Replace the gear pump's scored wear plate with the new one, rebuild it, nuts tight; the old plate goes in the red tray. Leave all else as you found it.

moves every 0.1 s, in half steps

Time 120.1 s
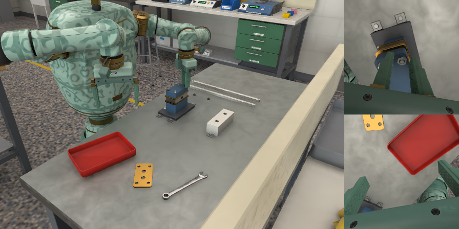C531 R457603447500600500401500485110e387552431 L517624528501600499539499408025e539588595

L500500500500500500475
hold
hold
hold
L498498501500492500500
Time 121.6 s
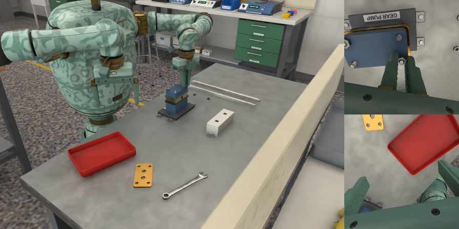C531 R457603447500600500401500485110e387552431 L517624528500600500576500565012e541572597

L501498502502384499500
L501500502502384499500
L501500502502384499500
L501500502502384499500
L501500502502384499500
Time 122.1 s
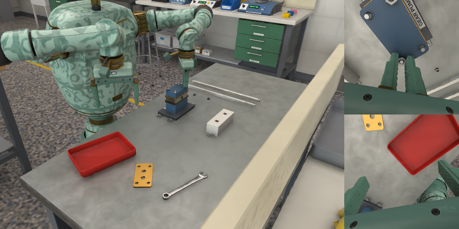C531 R457603447500600500401500485110e387552431 L517624528500600499478501598012e540563597

L501500502500384500500
L501500502500384500500
L501500502502384499500
L501500502502384499500
L501500502502384499500
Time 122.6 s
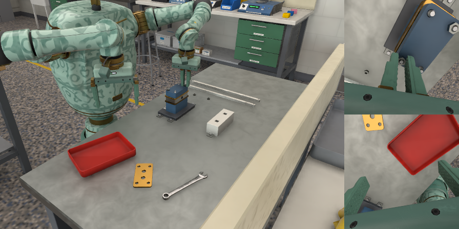C531 R457603447500600500401500485110e387552431 L517624528500600499403500526012e538555596

L501500502500386500500
L499500503500384500500
L499500503500384500500
L499500503503384501500
L499500503503384501500
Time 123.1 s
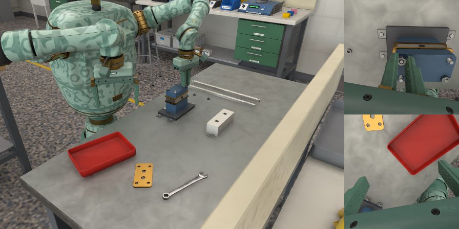C531 R457603447500600500401500485110e387552431 L517624528500600499432499426012e535546594

L499500503500384500500
L499500503500384500500e489478492
L499500503502384499500e492484493
L501500502502384499500
L501500502500392500500
